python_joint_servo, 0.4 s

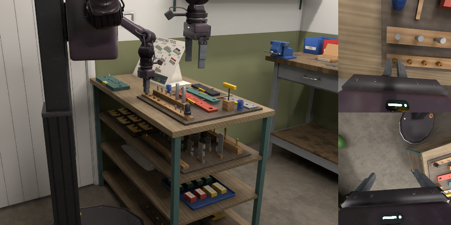R joints 10 126 0 128 -74 34 130, 339 -371 1156, 0 0 -100, 0 100 0, 110. L joints 82 78 -114 117 -62 -15 -40, 336 339 867, 0 0 -100, 24 -97 0, 13. Torso joints 801. Base. Camera -51 -1410 1361, 27 91 -33, 96 -28 1
right.servo_j([0.174, 2.204, -0.002, 2.233, -1.296, 0.601, 2.262])
right.gripper.move(0.110)
left.servo_j([1.432, 1.359, -1.982, 2.043, -1.085, -0.266, -0.701])
left.gripper.move(0.013)
torso.move(0.801)
base.move(0.000, 0.000, 0.000)

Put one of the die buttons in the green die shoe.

right.servo_j([0.174, 2.204, -0.001, 2.234, -1.296, 0.601, 2.263])
left.servo_j([1.488, 1.446, -1.923, 2.096, -1.193, -0.223, -0.628])
left.gripper.move(0.000)
